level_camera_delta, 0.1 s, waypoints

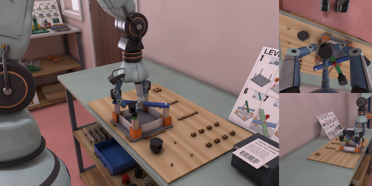R -28 376 721, 0 100 1, -37 -1 93, 51, tips 0 -34 146, 29 17 146, -29 17 146. Base. Camera 517, -1 42 91, 100 3 0

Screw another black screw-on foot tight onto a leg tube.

R500499499500500500490t500504500i495496500m505497500 B500500500
